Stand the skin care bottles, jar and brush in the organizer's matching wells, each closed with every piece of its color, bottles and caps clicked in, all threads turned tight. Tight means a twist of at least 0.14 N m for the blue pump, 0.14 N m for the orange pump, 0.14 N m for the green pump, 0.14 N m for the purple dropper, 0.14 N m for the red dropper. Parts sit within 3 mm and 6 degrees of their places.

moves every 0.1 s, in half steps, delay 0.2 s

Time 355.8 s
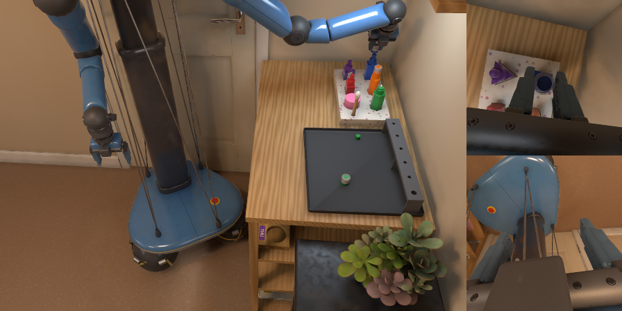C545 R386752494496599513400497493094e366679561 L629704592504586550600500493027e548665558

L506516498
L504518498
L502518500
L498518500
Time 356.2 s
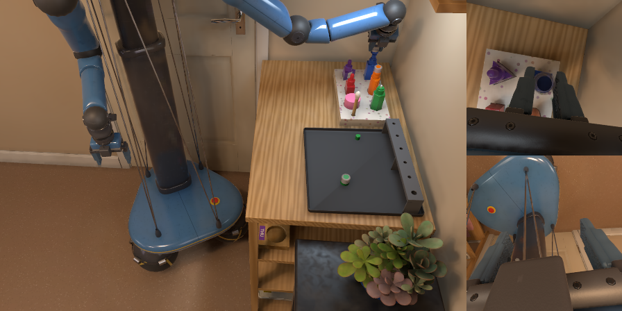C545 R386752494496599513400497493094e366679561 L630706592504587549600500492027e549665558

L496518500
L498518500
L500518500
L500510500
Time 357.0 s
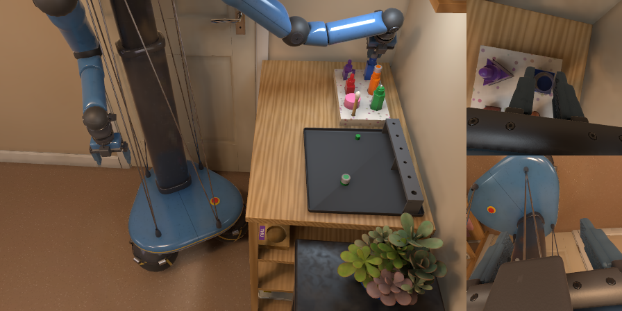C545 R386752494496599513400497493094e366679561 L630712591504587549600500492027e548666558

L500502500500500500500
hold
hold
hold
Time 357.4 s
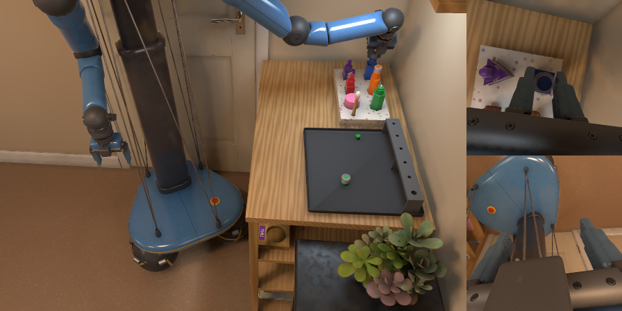C545 R386752494496599513400497493094e366679561 L630712591504587549600500492037e548666558

L500498500498500500500
L500490500488500501500
L498484498472500501500
L498480496454500502500
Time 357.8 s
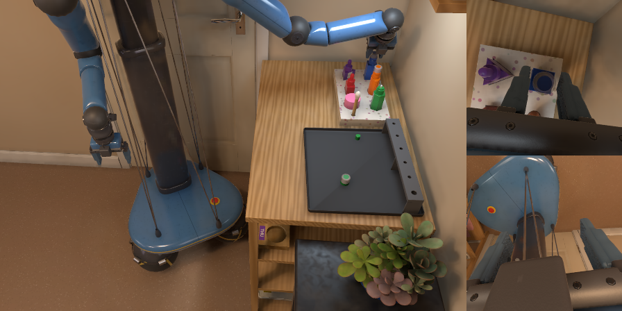C545 R386752494496599513400497493094e366679561 L630712591503589546600501492038e549665559

L500478496442500504500
L500482496446500504500
L500490496460500502471
L500496498480500501500
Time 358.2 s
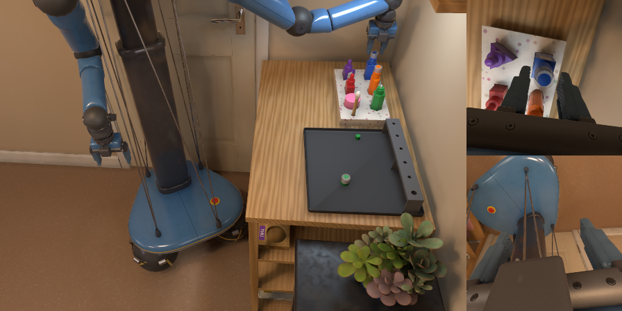C545 R386752494496599513400497493094e366679561 L630708590501599514600500492038e551661567

hold
L500500498
L500500498500500500500
hold
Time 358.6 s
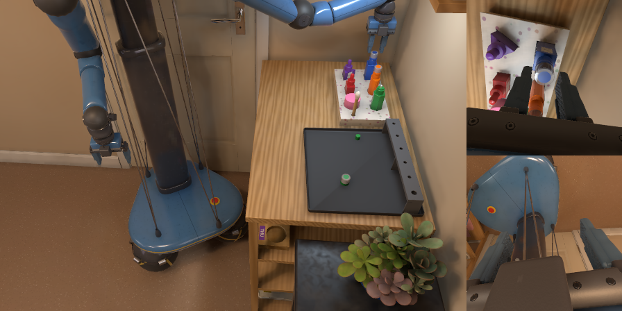C545 R386752494496599513400497493094e366679561 L630707590500600500600500492027e552658572

L500500502
L500506502
L500512500
L500516500
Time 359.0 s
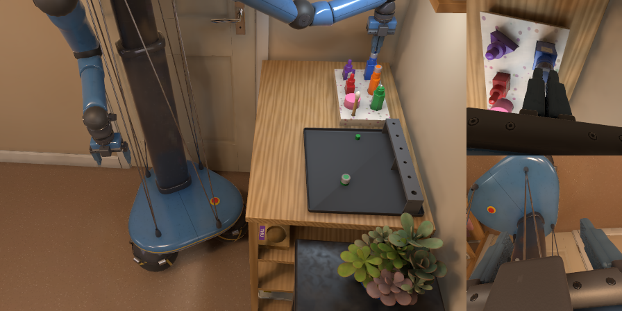C545 R386752494496599513400497493094e366679561 L630708590500600500600500492008e552658572

L498522500500500502500
L498530500
L498536500
L498538498
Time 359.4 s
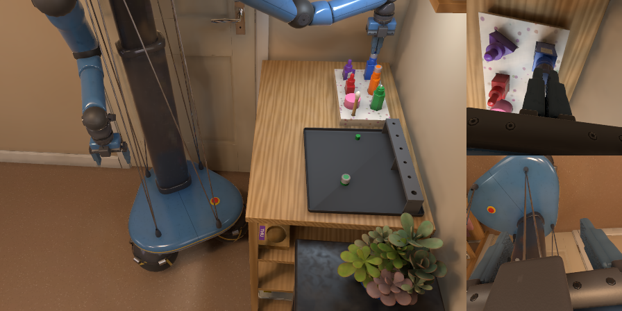C545 R386752494496599514400497493094e366679561 L630709590501600500600499492008e553657572

hold
hold
L498544500
L498548500498500506500
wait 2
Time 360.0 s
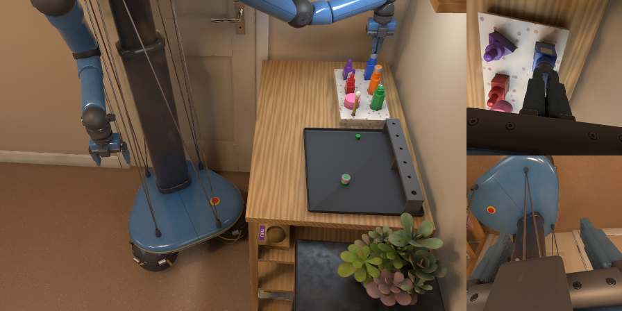C545 R386753494497599514400498493094e366679561 L630709590501600500600499492008e553657572

L498546498
hold
L498544498
L498534498500500504500
L498524498500500502500
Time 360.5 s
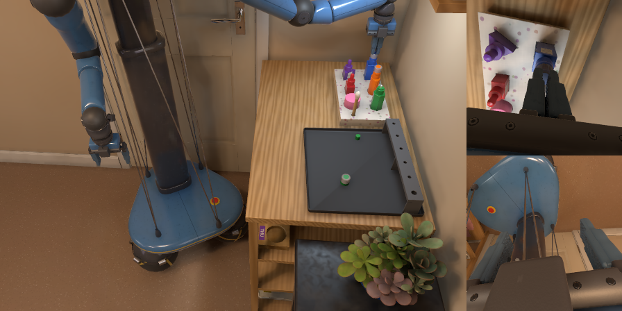C545 R385753494497599514400498493094e366679561 L630709590500600500600500492008e553656572

L498514498
L498506498
L498500500
L500494498500500500500
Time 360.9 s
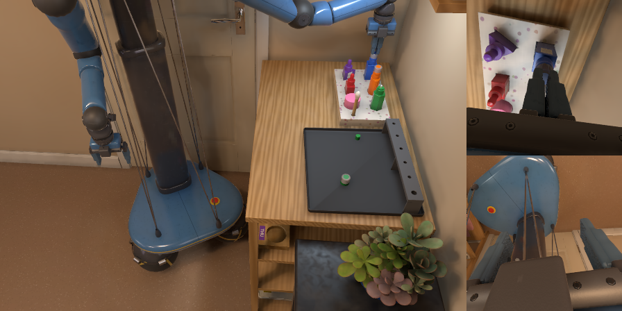C545 R386752494496599513400497493094e366679561 L630709590500600500600500492008e553658572

L500482498500502498500
L498472494500502494500
L491468480502506490500
L482468457503512488500
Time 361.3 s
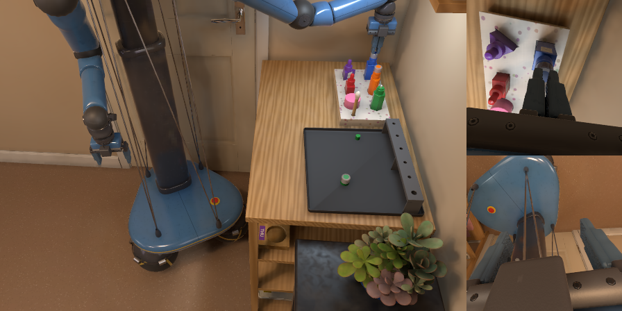C545 R386752494496599513400497493094e366679561 L630707590500600500600500491008e552658572

L471474431505520484500
L462482408505530480508
L456488392505540478500
L453492386507546480515
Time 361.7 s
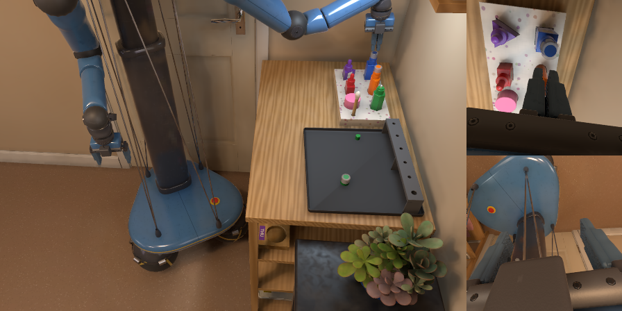C545 R386752494496599513400497493094e366679561 L625700578513599502597488479008e542672564

L449498382511552482500
L449500380511556482507
L449502382513558487500
L449504382514558489500
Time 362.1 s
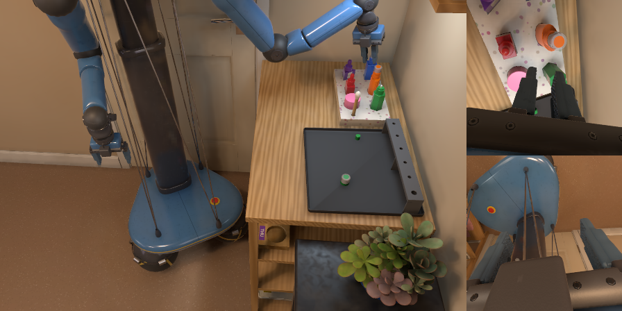C545 R386752494496599513400497493094e366679561 L615698556527596501583477449023e530681555

L455516386514556493500
L460532394514552497500
L470556405516548499500
L481576417516544501500
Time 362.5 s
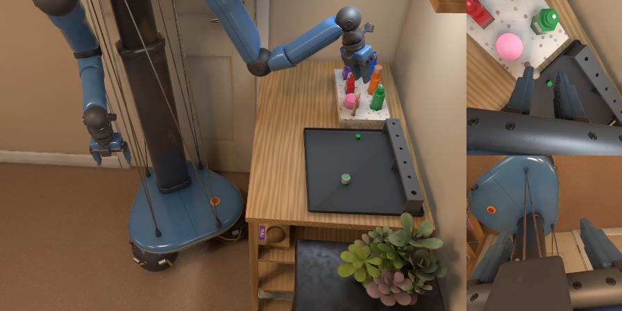C545 R386752494496599513400497493094e366679561 L603701527536593497546480414029e515689545

L495594438516540505500
L506602460516534507500
L511596480512526510500
L514582493510518510500
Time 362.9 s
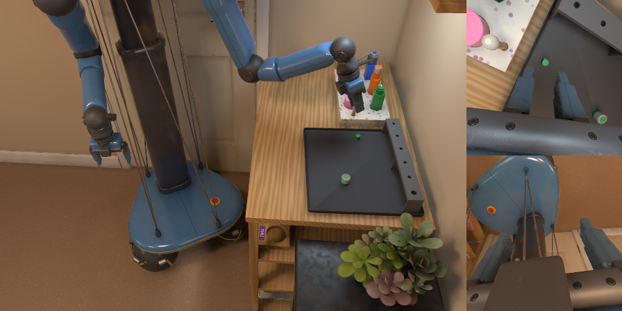C545 R386752494496599513400497493094e366679561 L599719511533594498516492402029e511690541

L512558499506510508500
L508536500502506504500
L504516502
L500504500500500500500
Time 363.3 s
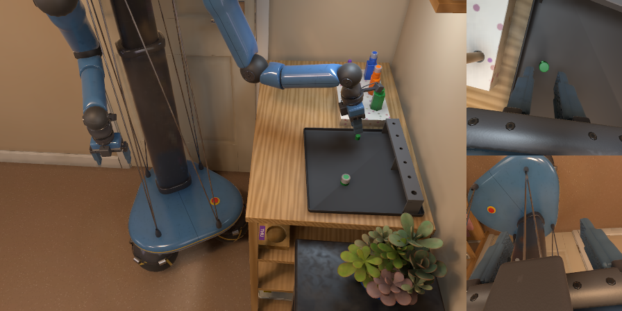C545 R386752494496599513400497493094e366679561 L602734509527596501504499400029e514689540

hold
hold
L506514502500498500500
L512530503
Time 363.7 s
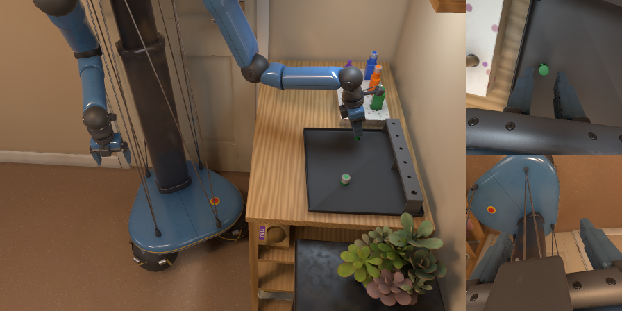C545 R386752494496599513400497493094e366679561 L602736509526597501503500400029e514689540

L510532500
L508528500500500500480
L504516500
hold
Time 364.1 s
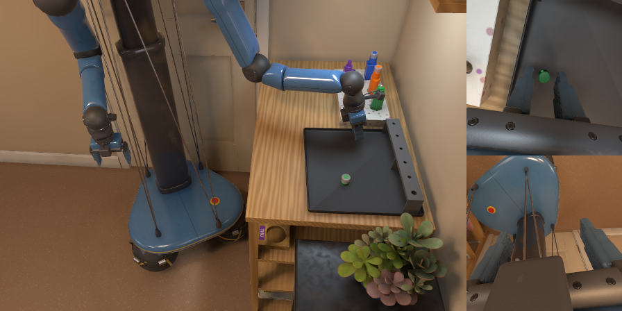C545 R386752494496599513400497493094e366679561 L604741509526597501504500400029e515688540

hold
hold
hold
L500498502
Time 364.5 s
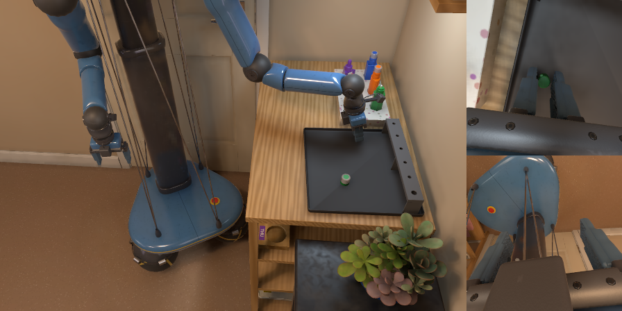C545 R386752494496599513400497493094e366679561 L605743509526597501504500400015e516688540

L500486500500500500494
L502470502500498500500
L509446514500494500500
L519428529500490500500
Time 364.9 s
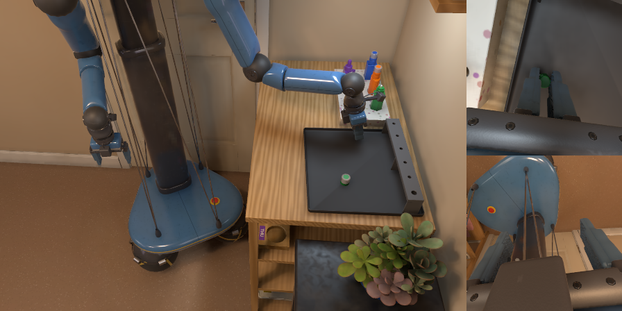C545 R386752494496599513400497493094e366679561 L605740509526597501504500400015e516688540

L532418549500482500500
L543412568502474500500
L549412578502470502500
L551418580500470502500
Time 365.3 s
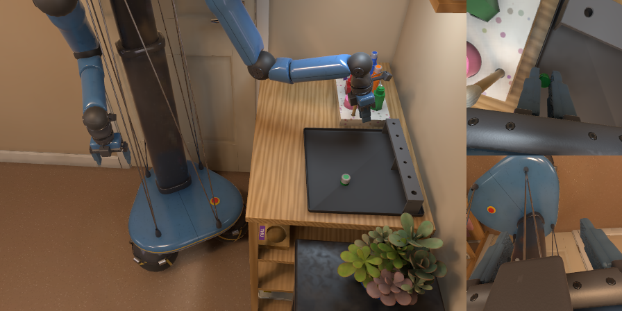C545 R386752494496599513400497493094e366679561 L610725517526596504515500401015e520686540

L549428578500474500500
L545442572502478500500
L538466560502484500500
L528488543500490498500
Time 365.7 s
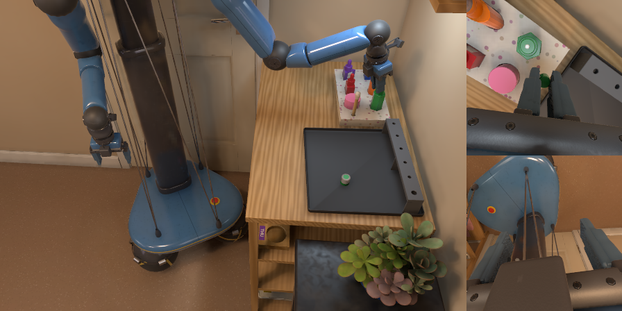C545 R386752494496599513400497493094e366679561 L623706537524597510537500407015e535677545

L515510525
L506522508502498500500
L500518502
hold
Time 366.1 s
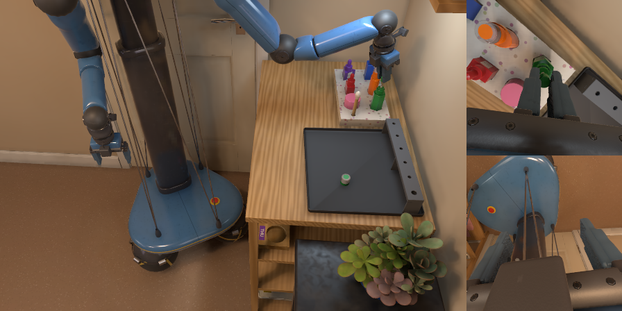C545 R386752494496599513400497493094e366679561 L627706543523597511542500409015e538675547

hold
hold
L500506498
L500514498498502500500
L498516498
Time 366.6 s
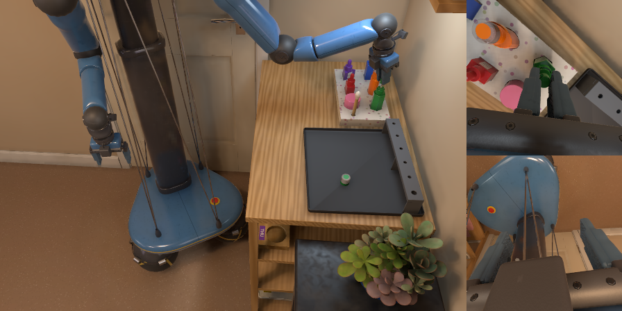C545 R386752494496599513400497493094e366679561 L627708543523596512542501409015e537676547

L500514500
L500508500
hold
hold
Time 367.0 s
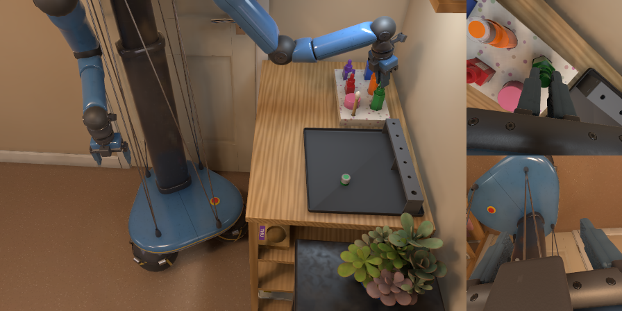C545 R386752494496599513400497493094e366679561 L627711543524597511541500409015e537676547

L500504500500500500511
hold
hold
hold
hold
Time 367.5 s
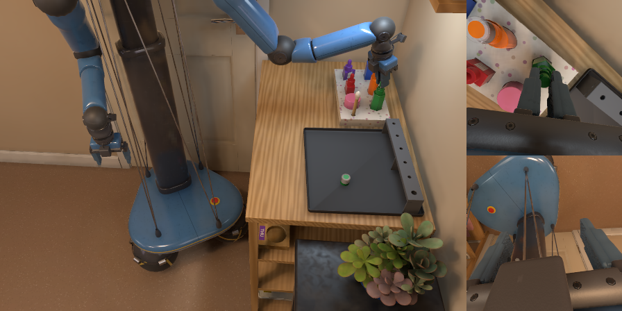C545 R386752494496599513400497493094e366679561 L627711543524596511541500409015e536677547

hold
L500498500500500502500
L498492500498500506500
L498486500494500512500
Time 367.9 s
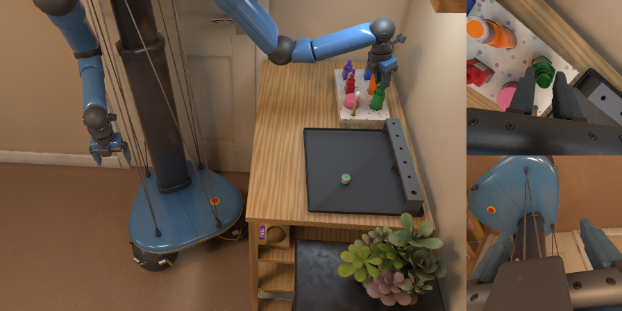C545 R386752494496599513400497493094e366679561 L627712543524597511541500409026e536677547

L498482500489500522500
L498482498487500529500
L498488498489500526500
L498494500491500518500
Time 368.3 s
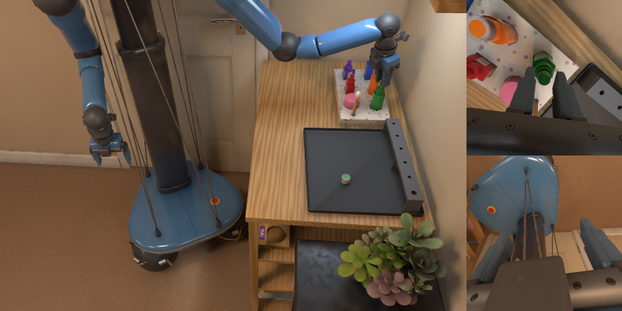C545 R386752494496599513400497493094e366679561 L626709543511599505541500409026e544670548

hold
L500498500498500502500
hold
L500498500500500500474
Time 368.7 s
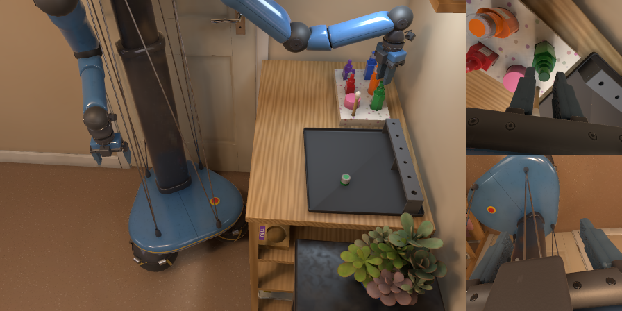C545 R386752494496599513400497493094e366679561 L626708543500600500541500409026e548666549

L500500500
hold
hold
hold
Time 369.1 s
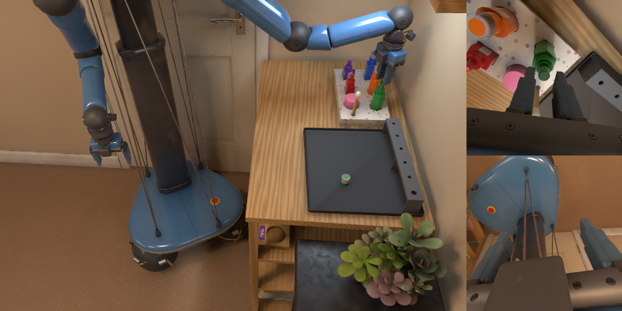C545 R386752494496599513400497493094e366679561 L626708542500600500541500409026e548666549

hold
hold
hold
L500502500
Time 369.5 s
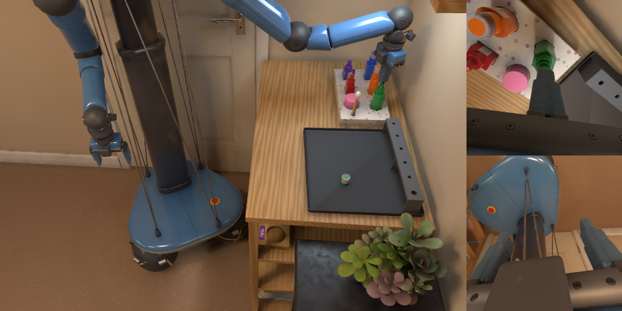C545 R386752494496599513400497493094e366679561 L626708542500600500541500409000e548666549

L500510500
L500516500
L500522500
L498528500
L498530500500500502500
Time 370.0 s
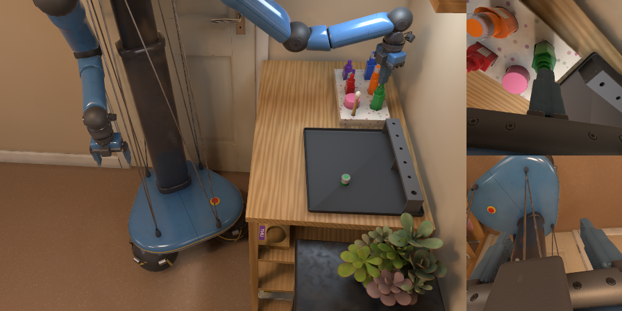C545 R386752494496599513400497493094e366679561 L626709542500600500541500409000e548666549

L500528500
hold
hold
hold
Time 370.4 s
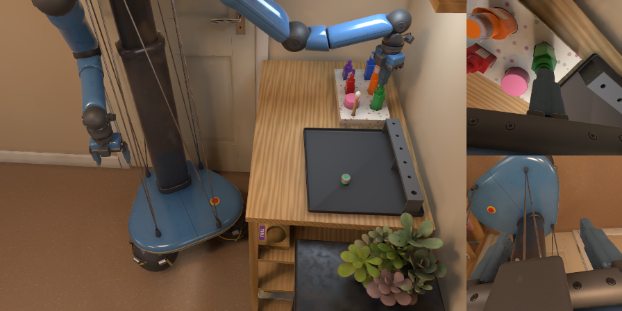C545 R386752494496599513400497493094e366679561 L626710542501600500541499409000e548666549

L498520500
L498514500
L498510500
L498506500
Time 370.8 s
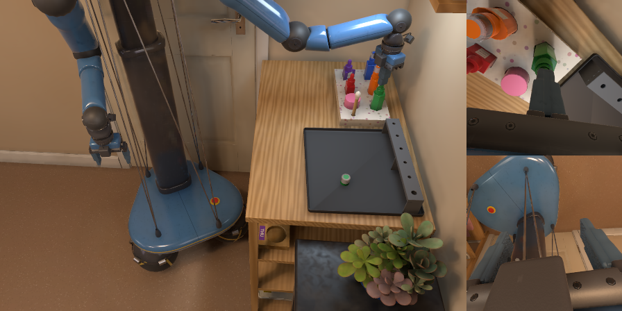C545 R386752494496599513400497493094e366679561 L626710543501600500541499409000e548666549

L500500500
L498492498500500500500
L498480496
L494470492500498500500
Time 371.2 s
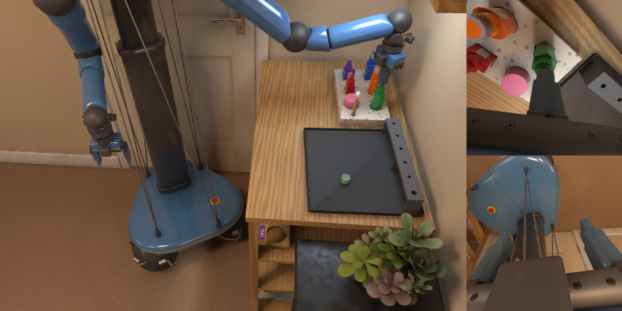C545 R386752494496599513400497493094e366679561 L626710542500600500541500409000e548666549

L483472467498494500500
L471486439496488502511
L458504412494482504500
L447518392492476504527
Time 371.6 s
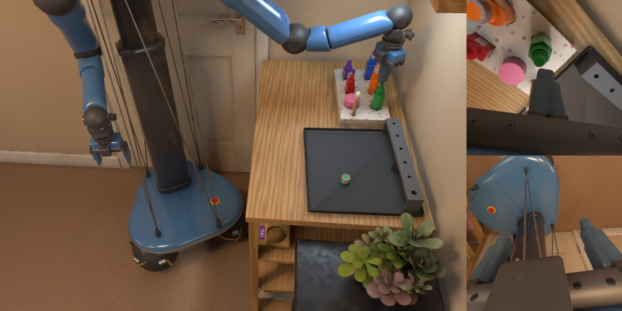C545 R386752494496599513400497493094e366679561 L622705535500600498546498411000e546668546

L441528383492470506500
L441534383490464508540
L443536381488462507529
L443536381488462509500
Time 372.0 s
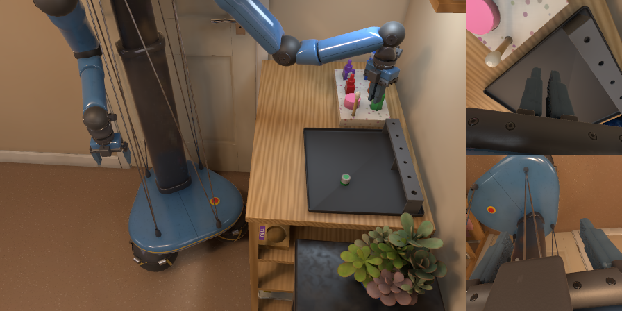C545 R386752494496599513400497493094e366679561 L611709513497600493562496422019e540672539

L443538383490462510500
L441540383490462512500
L443542383490464512500
L447546390492470510500
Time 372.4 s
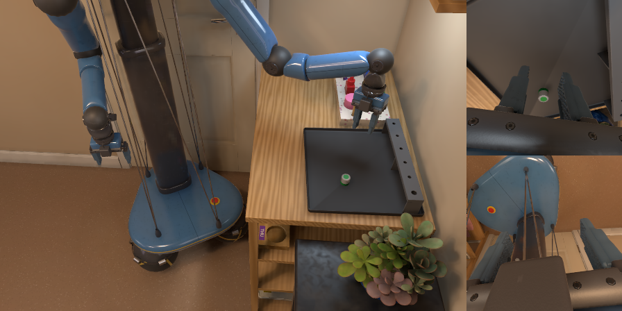C545 R386752494496599513400497493094e366679561 L598718487494598483582496443041e532677531

L454550406494478508500
L463550424496484506500
L480544453496490502500
L493534480
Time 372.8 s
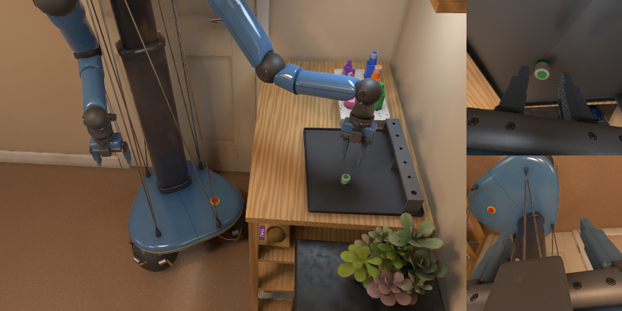C545 R386752494496599513400497493094e366679561 L585730463491597477593500463041e525678522

L498518494
L500504500500500500500
hold
hold
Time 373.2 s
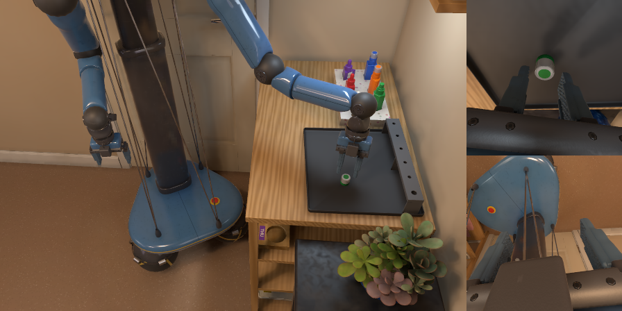C545 R386752494496599513400497493094e366679561 L584735460491597475594499465041e525678521

L500516496
L498532494
L496534494
L498530494500498500479
L500516496
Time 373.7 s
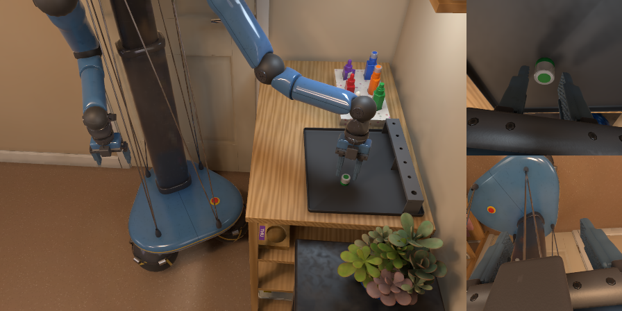C545 R386752494496599513400497493094e366679561 L584739459491597476594500465041e525677521

L500504498500500500500
hold
hold
hold
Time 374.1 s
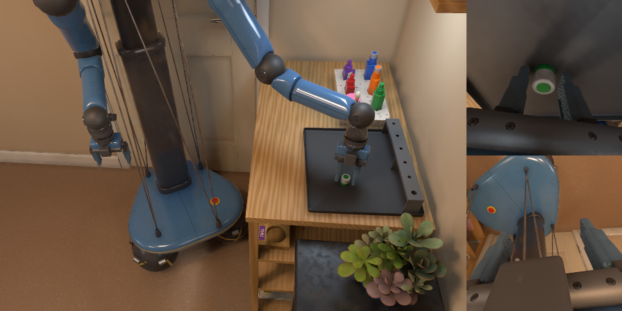C545 R386752494496599513400497493094e366679561 L584743458491597476594500465037e526676520

L500496500
L500484500
L502470504
L509454520500492500490
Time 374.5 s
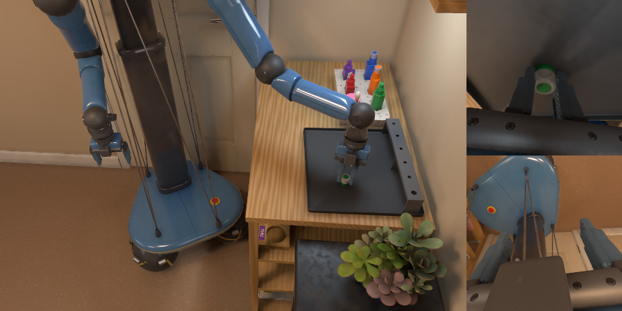C545 R386752494496599513400497493094e366679561 L584742458491597476594500465027e525677520

L518444541500482500500
L533440567500468500500
L546440590500456502500
L552444602500446502500
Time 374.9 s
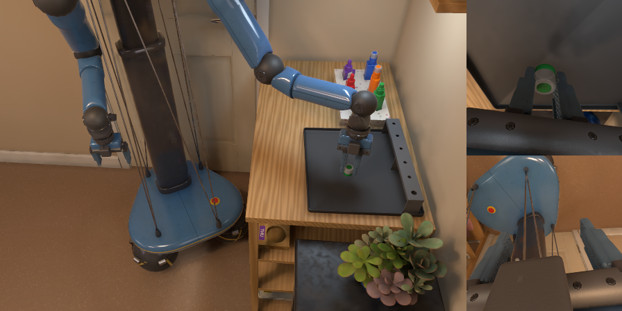C545 R386752494496599513400497493094e366679561 L586733462493597475596499472027e525678523

L554448606500440500500
L555452608502434500500
L555454608502430500500
L555454610500428500500
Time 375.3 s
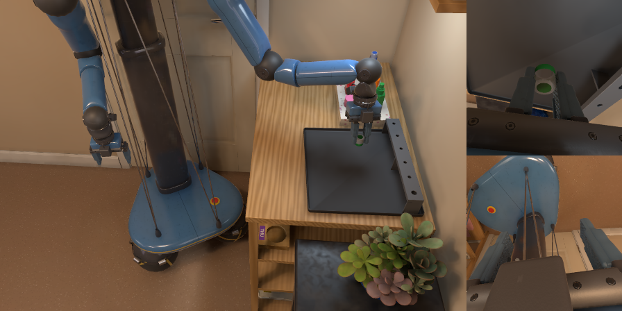C545 R386752494496599513400497493094e366679561 L597720484503596474599500511027e525682533

L555456612500428500500
L555456612502432500500
L555456612502436500500
L553462608500444500500
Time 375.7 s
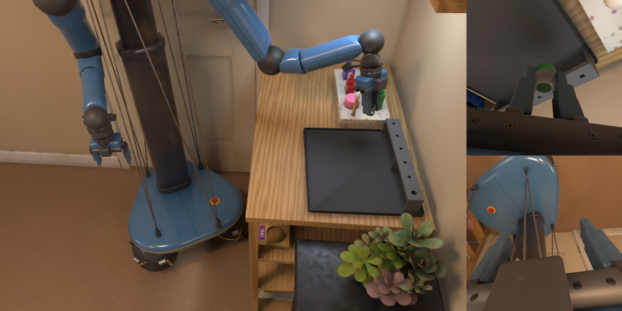C545 R386752494496599513400497493094e366679561 L612709512517597480574500567027e530681543

L550470602500454500500
L540488588502468500500
L531504565502480498500
L519518535500488498500
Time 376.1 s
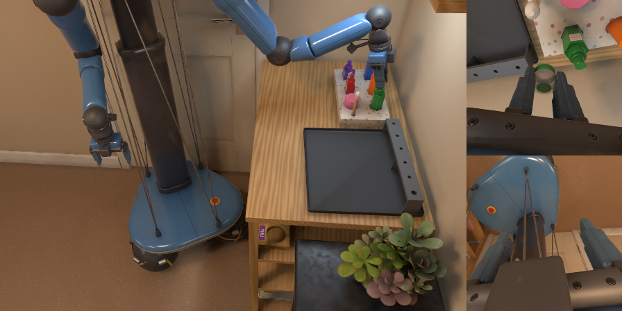C545 R386752494496599513400497493094e366679561 L623701536523597489542500591027e537676550

L505524512500494500500
L500518502
hold
hold
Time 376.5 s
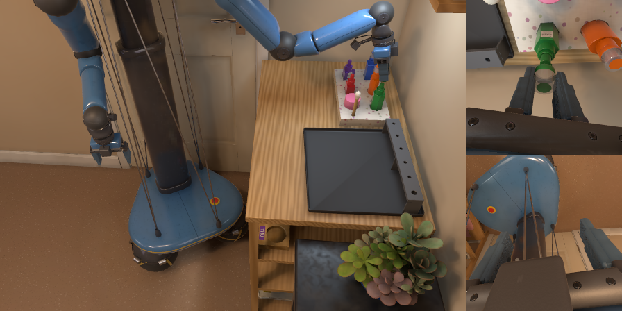C545 R386752494496599513400497493094e366679561 L627705542524597491535500594027e538676552

hold
L500506500
L500514500
L500518500
L500518500
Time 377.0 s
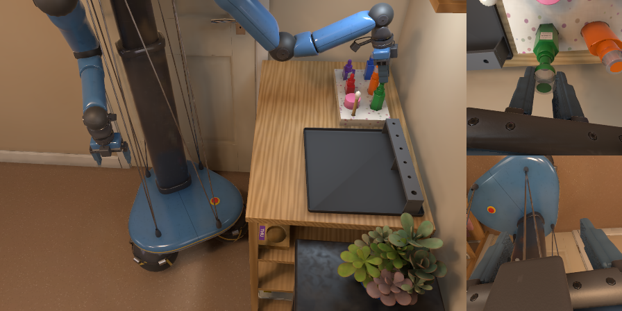C545 R386752494496599513400497493094e366679561 L627707542524597491535500594027e537676552

L500516500
L498516500
L498518500
L498520500
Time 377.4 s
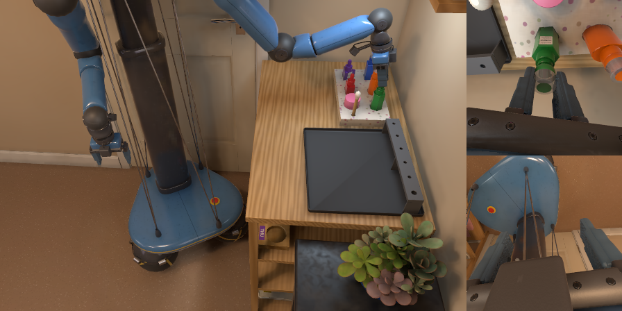C545 R386752494496599513400497493094e366679561 L627710542524597491535500594027e536677552

hold
L500504500
hold
hold
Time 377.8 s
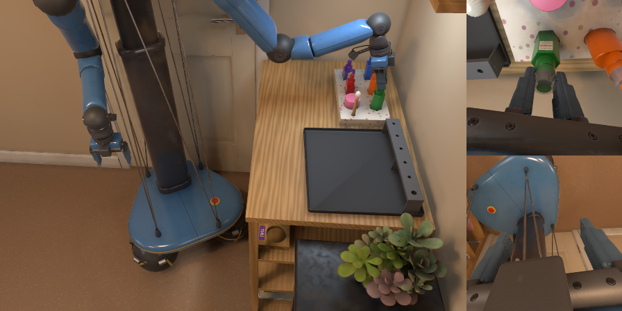C545 R386752494496599513400497493094e366679561 L627713542524597491535500594027e535678552

L500500500
hold
hold
hold
